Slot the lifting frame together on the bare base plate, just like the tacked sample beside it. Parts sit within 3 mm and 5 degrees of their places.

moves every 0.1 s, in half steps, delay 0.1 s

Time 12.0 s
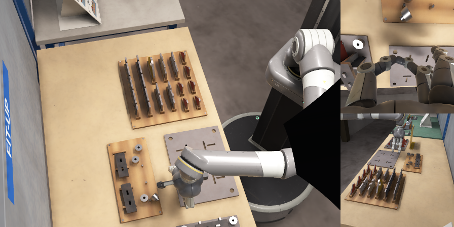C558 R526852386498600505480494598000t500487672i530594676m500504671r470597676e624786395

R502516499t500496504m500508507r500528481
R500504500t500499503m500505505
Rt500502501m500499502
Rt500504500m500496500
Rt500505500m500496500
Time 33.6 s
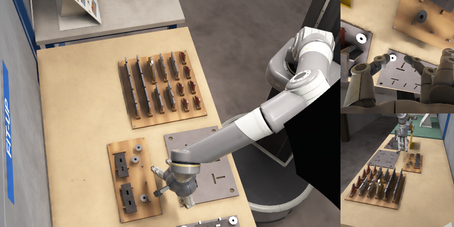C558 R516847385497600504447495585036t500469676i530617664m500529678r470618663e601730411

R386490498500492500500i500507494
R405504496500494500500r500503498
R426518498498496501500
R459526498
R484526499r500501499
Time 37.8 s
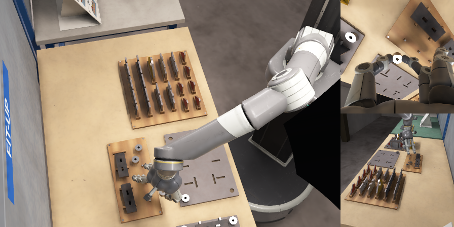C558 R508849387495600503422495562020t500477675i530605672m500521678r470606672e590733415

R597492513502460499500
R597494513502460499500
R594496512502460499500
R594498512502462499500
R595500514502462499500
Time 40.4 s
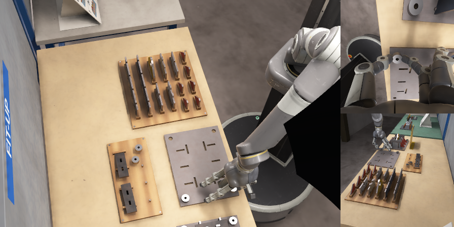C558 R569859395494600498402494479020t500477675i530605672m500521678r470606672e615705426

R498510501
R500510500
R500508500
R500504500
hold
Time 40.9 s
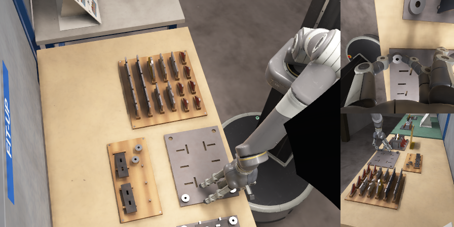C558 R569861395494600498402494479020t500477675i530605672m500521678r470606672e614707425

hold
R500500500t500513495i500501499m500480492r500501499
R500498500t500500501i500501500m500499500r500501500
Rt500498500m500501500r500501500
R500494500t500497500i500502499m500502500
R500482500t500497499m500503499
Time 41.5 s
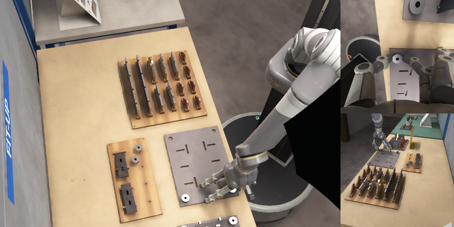C558 R569861395494600498402494479025t500475676i530605672m500523678r470606672e614707425

R498470501500498500500t500494500i500506496m500506500r500505497
R484460509i500511492r500512491
R465454516500496500500i500513490r500509494
R436460528502492499500i500513490r500512490
R408470541502488499500i500509492r500510492
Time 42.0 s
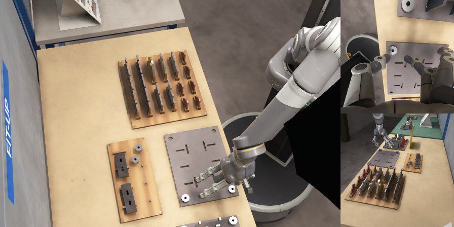C558 R564851398494600498403494477036t500470676i530616664m500529678r470614666e615702431

R391478548500486500500i500506495r500509493
R385484553500484500500i500503497e434506522
R382486553500484500500
R382488553500486500500r500501499
R382492553500486500500i500501499r500502498
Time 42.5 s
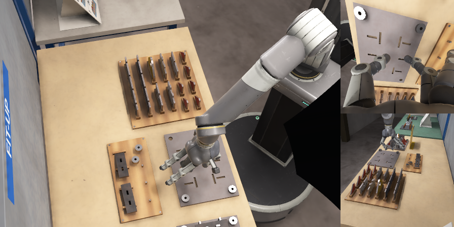C558 R533846411495600497407494463036t500469676i530624658m500529678r470623659e598702438

R382494553500484500500
R382496553501484502500
R382498553501486502500r500503497
R388502551500486500500
R396506548498486501500
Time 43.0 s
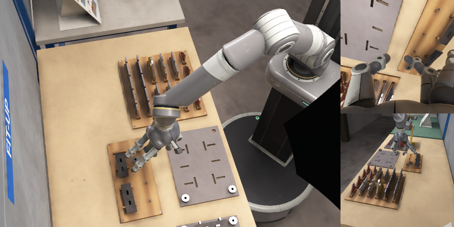C558 R501845426496600498414495449036t500469676i530624657m500529678r470622659e578710445

R413512540498488501500
R436518531498492501500
R462522516500496503500
R482522509
R494518502
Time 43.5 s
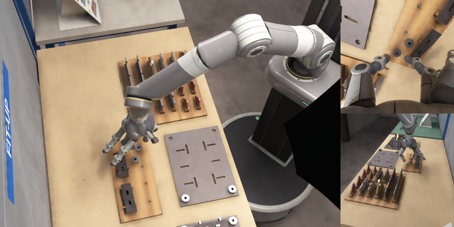C558 R482849435496600497418495442037t500469676i530624657m500529678r470622659e563720451

R500512500
R502506499500500500500
hold
hold
hold
R500510500
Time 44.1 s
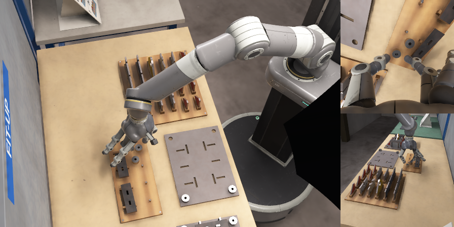C558 R482852435496600497419495442037t500469676i530624657m500529678r470622659e562722451

R500522500
R500528500
R500526500
R500518500
R501510502
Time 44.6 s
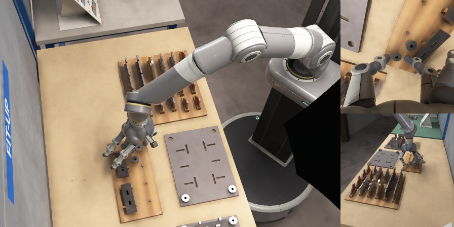C558 R482857435496600497418495442037t500469676i530624657m500529678r470622659e560725450

R500504500
R500502500
hold
hold
Rt500504500m500496500r500502498
R501502502t500505500m500495500
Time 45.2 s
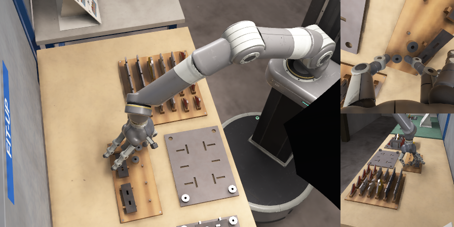C558 R482859435496600497418495442036t500469676i530624657m500529678r470622659e559726450

Rm500495500
R500502500t500505500m500495500r500503497
Rt500505500m500495500
Rt500505500m500495500
Rt500504499i500499501m500493498
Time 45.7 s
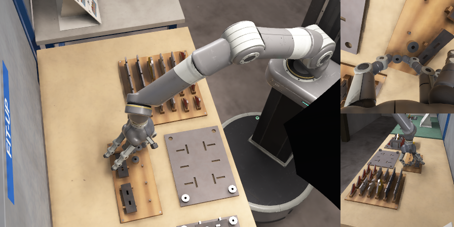C558 R482859435496600497418495442024t500475676i530624657m500523679r470621660e559726450

Rt500513495i500494505m500478491r500500499
R500500500t500522490i500493506m500465482r500497503
R500498500t500524489i500492506m500463481r500494505
R500488500t500525489i500492506m500462481r500494505
R501476502i500492506r500493505e511488494
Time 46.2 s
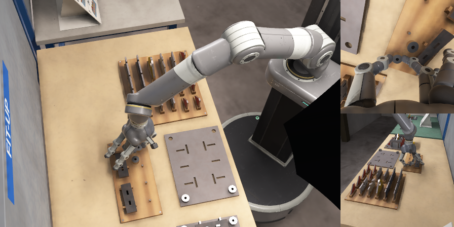C558 R482859435496600497418495442020t500477675i530617663m500521678r470616665e559726450

R505462504500494500500i500492505r500494504
R512454503500488500500i500492505r500496503
R523460510500474500500i500492505r500495503
R535474517500462500500i500492505
R543484521500452500500i500492505r500498501
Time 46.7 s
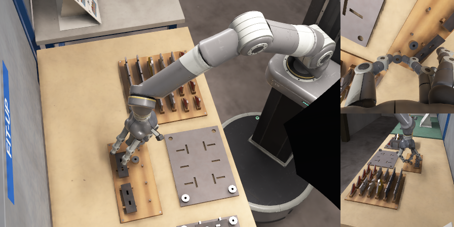C558 R486849437496600496428494431020t500477675i530605671m500521678r470607671e564719452

R550488523500446500500i500492504r500497501
R552494523500444500500
R551498522500444500500r500496502
R550502523500446497500i500498501r500494503
R550504523500446497500
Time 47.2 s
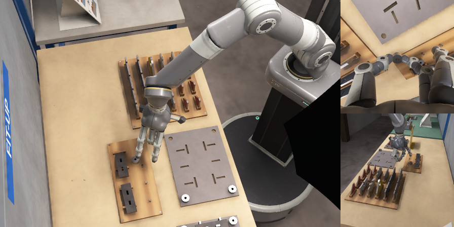C558 R500847443498600494473494404020t500477675i530596676m500521678r470602673e568708462

R547508523500448500500
R543512521500452500500r500496501
R535518517499462498500
R527526512500472497500
R515528506502484499500
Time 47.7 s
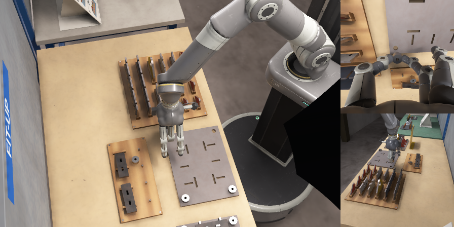C558 R511851448501600494516494402020t500477675i530595676m500521678r470595676e569704471

R507526502
R502518499
R500510500
R500504500
hold
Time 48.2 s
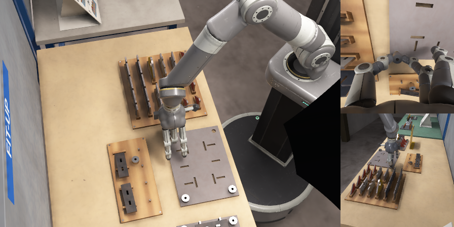C558 R513856449502600494521494402020t500477675i530595676m500521678r470595676e567707471

hold
hold
R500502500
R500506500
R500508500
R500508500
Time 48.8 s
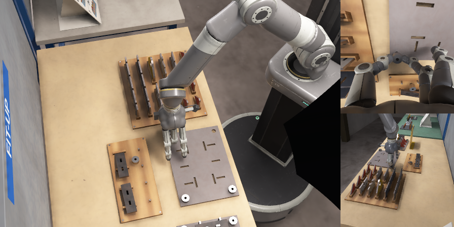C558 R513857449502600494521494402020t500477675i530595676m500521678r470595676e566707471

R500508500
R500508500
R500510500
R500510500
R500510500501500502500
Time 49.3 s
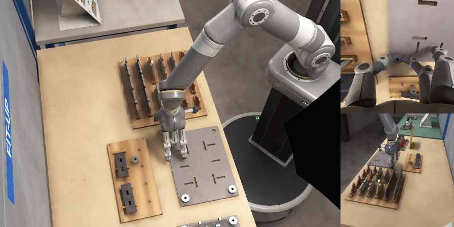C558 R513860449502600494521494402020t500477675i530595676m500521678r470595676e564709470

R500508500
R501506502
hold
hold
R500502500t500512495m500480492
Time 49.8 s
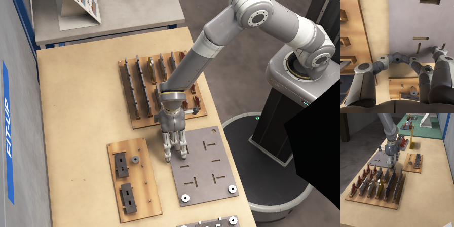C558 R513861449501600495521495402020t500477675i530595676m500521678r470595676e564710470

R500500500t500501500m500499500
Rt500499500m500501500
R500496500t500498500m500503500
R502486499t500497500m500503500
R500472500t500494500i500509496m500505500r500509496
R494458495t500494500i500517491m500505500r500516492
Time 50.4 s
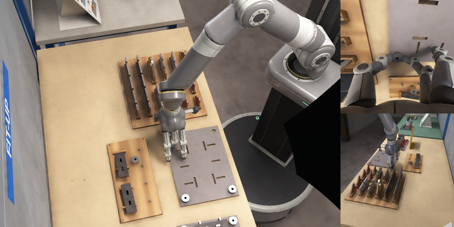C558 R513859449501600495521495402028t500474676i530595676m500525678r470595676e565709470

R483448488500498500500t500496500i500522486r500517491
R459450468i500518487r500516489
R437460449500496497500i500512491r500514489
R419472435500496497500i500508493r500511491e477536465
R412480429500496500500r500507494
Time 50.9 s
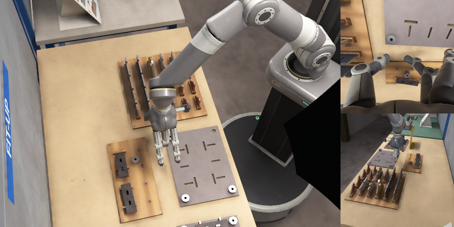C558 R502847440502600495523495403037t500469676i530621660m500529678r470619661e567707469

R416490431500496500500i500502498r500504497
R422500439501496502500i500503497
R440514453500496503500i500503497
R458522467i500505496
R477524482i500503497
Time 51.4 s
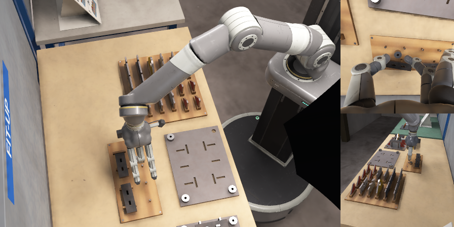C558 R481847424502600496527495404037t500469676i530619662m500529678r470625657e557722459

R491522494
R500518500i500505496
R501510502i500503497
R500504500
R500502500i500505496
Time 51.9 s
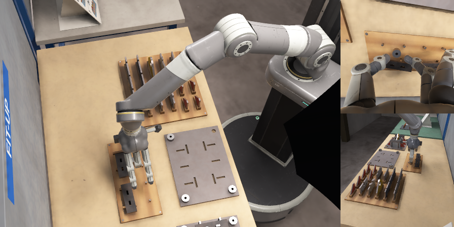C558 R479851423501600495527495404037t500469676i530620661m500529678r470625657e555728458

Ri500505496
hold
R500500500i500504497
R500512500
R503524500
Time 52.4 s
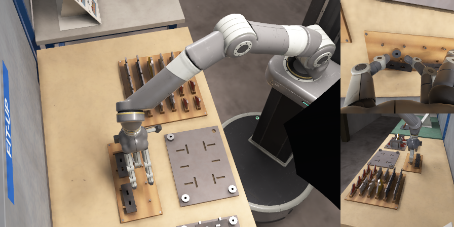C558 R479852422501600495527495404037t500469676i530624657m500529678r470625657e554728458

R501528502
R500524500
R500518500
R500512500
R500506500
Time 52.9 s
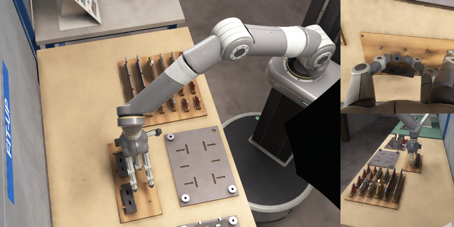C558 R480858423501600495527495404037t500469676i530624658m500529678r470625657e553731457

hold
hold
Rt500504500m500496500
R500502500t500505500m500495500
Rm500495500
Rt500505500m500495500
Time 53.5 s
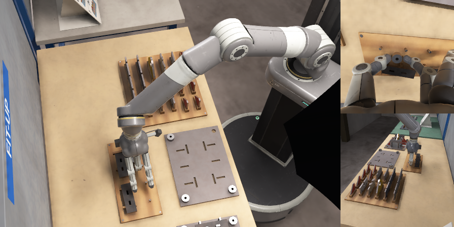C558 R479859422501600495527495404030t500472676i530624658m500526678r470625657e552732457

Rt500505500m500495500
Rt500505500m500495500
Rt500504499i500500499m500494498r500499501
Rt500513495i500497502m500479491r500494505
Rt500522490i500494505m500466483r500493506
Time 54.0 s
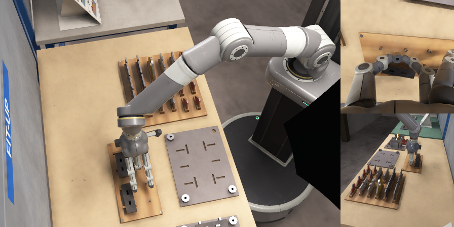C558 R479859423501600495527495404023t500476676i530622659m500522678r470624657e552732457

R500498500t500524489i500493505m500463481r500492506
R500488500t500525489i500494504r500492506
R504476502t500524490i500496503r500492506
R520466510i500499500r500492505
R543460521i500501499r500492505
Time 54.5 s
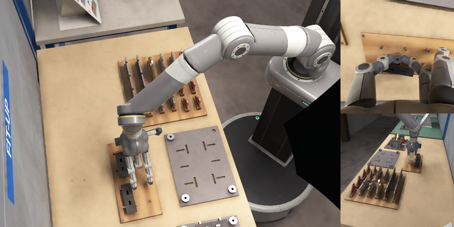C558 R480856423501600495527495404020t500477675i530607671m500521677r470612667e553730457

R573464535499502498500r500492505
R597474547i500503498r500492505
R611482552500502500500r500492505
R618488554502502499500r500493504
R621492555500504497500
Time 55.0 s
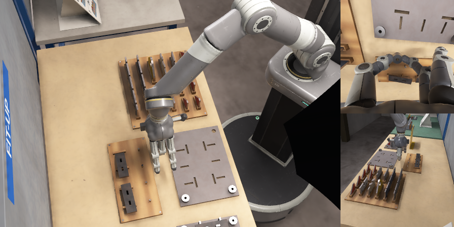C558 R504848434500600494525494403020t500477675i530604673m500521677r470600674e566710464

R619496556
R620498558500502497500
R619502556500502497500
R614506552
R604512550500502497500
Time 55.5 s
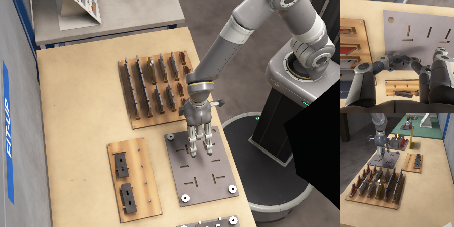C558 R538848450501600494523494403020t500477675i530605672m500521677r470597676e582695473

R585518541
R564524529502502499500
R536526515
R515526506
R502520503
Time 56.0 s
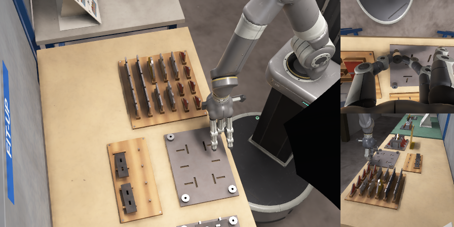C558 R555854458501600494521494402020t500477675i530605672m500521677r470597676e586692477

R498512501
R499504498
hold
hold
hold
R500502500
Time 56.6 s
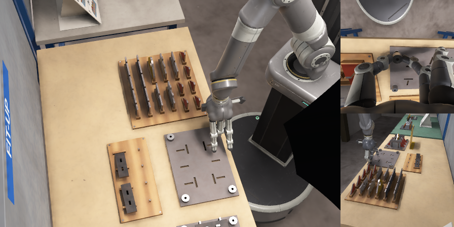C558 R556856458501600494521494402020t500477675i530605672m500521677r470597676e583694476

R500506500
R500508500
R500508500498500501500
R500508500
R501510502
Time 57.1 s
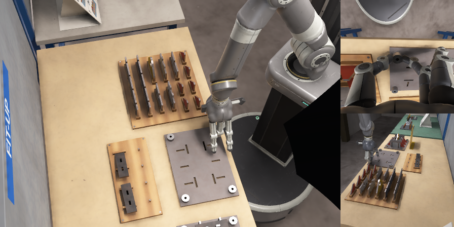C558 R556858458501600494521494403020t500477675i530605672m500521677r470597676e581695476

R500510500
R500508500
R500508500
R500508500
R500506500
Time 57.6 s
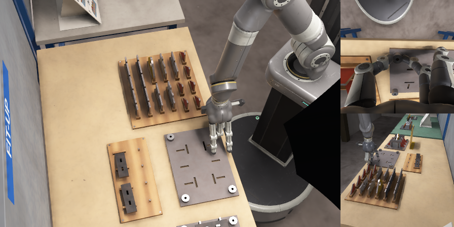C558 R556861458501600494521494403020t500477675i530605672m500521677r470597676e578696475

hold
R500502500
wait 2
Rt500512496i500501499m500480493
R500500500t500501500i500501500m500499500
Rt500498500i500501500m500501500
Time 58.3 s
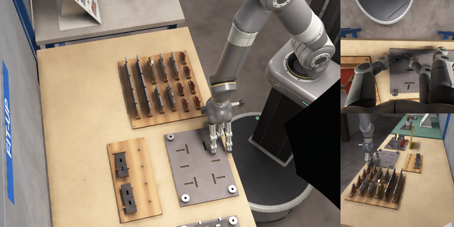C558 R556861458501600494521494402021t500477675i530604673m500522678r470597676e578697475

R501496502t500497500m500502500
R500484500t500496499m500503499
R498468501t500495500i500505496m500505500r500508496
R494450505500504500500t500495500i500512491r500516491e549468506
R486440511500510500500t500496501i500510493r500520487
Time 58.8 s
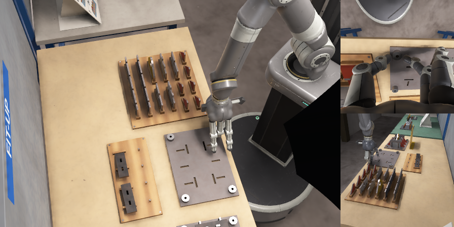C558 R555856458501600494521494402031t500472675i530605672m500527678r470601674e581694476

R464442522500522500500i500517487r500516488
R443452537499534498500i500513490r500510492
R432462546499542498500i500508493r500508493
R427470549499546498500i500505496r500508493
R427476549499546498500i500505496r500505496
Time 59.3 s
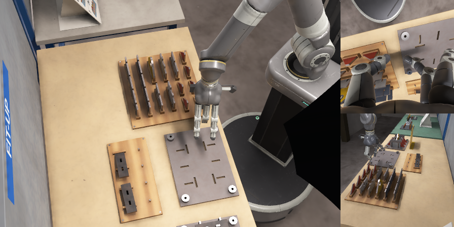C558 R542842467499600492492492401036t500469676i530619662m500528678r470619662e592688481

R427480549498546501500i500508493r500503497
R425482551498546501500i500505496r500505496
R427484552500546500500
R425486551498546501500
R424488549500546503500
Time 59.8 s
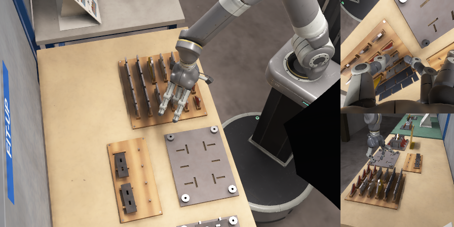C558 R521837481496600492449491414036t500469676i530624657m500528678r470624658e586690484

R425490551500546503500
R427492549500546503500
R425494551500546503500
R427496549500546503500
R430500547500544503500
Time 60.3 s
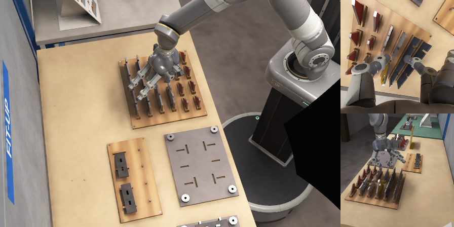C558 R501835495491599494417489445036t500469676i530625657m500528678r470624657e577696484

R433502545500540503500
R445508536500534503500
R458514527500526503500
R476518518501516502500
R489522508501508502500
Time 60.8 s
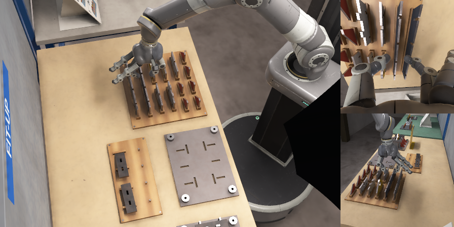C558 R485837506489599497404488475036t500469676i530625657m500528678r470624657e566705484

R496518501
R500512500
hold
hold
hold
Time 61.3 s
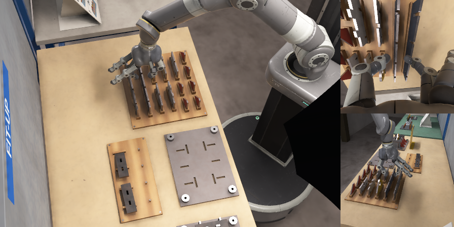C558 R485841506488599497403488477036t500469676i530625657m500528678r470624657e563707484

R500512500t500505500m500495500
R500524500
R500536500t500505500m500495500
R500542500t500505500m500495500
R501536502t500505500m500495500
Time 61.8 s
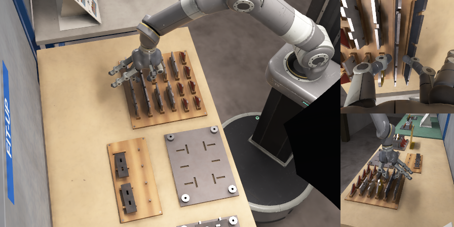C558 R485847506488599497403488477026t500474676i530625657m500524678r470624657e561710484

R500526500t500501500m500499500
R500516500t500506498i500498502m500492497r500498502
R502510499t500511496i500494505m500484494r500494505
Rt500514495i500493506m500480492r500493506e498504494
Rt500499501i500502498m500504502r500502498
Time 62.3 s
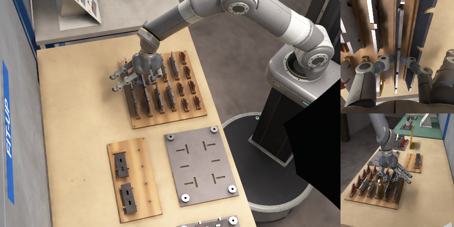C558 R485852506488599497403488477005t500483674i530621660m500511675r470621660e558713485

R500500500t500495503m500510505
Rt500494503m500511505
Rm500505502
Rt500504501m500495500
R503500500t500505500m500493499
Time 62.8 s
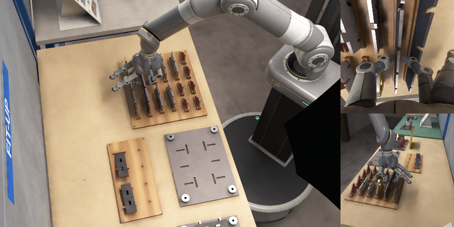C558 R485853506488599497403488477017t500479676i530624657m500519679r470624657e558713484

Rt500506499m500493499
Rt500506499m500497499
Rt500506500m500501500
Rm500501500
Rt500505498i500498501m500489496r500498501
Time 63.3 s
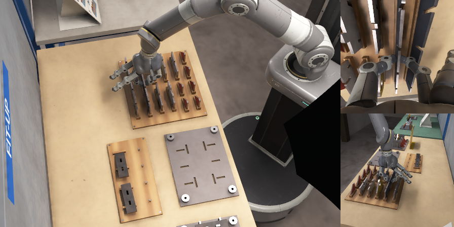C558 R485853506488599497403488477004t500487676i530625657m500514678r470624657e558713484

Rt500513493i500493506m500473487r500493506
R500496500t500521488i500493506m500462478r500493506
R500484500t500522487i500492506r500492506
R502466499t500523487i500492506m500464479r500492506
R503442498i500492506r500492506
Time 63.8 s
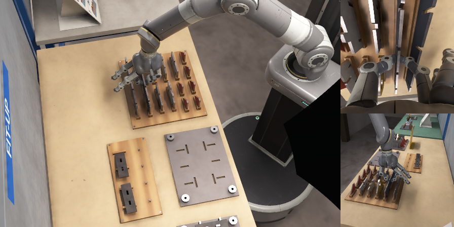C558 R485851506488599497403488477000t500488675i530616664m500511677r470616664e558713484

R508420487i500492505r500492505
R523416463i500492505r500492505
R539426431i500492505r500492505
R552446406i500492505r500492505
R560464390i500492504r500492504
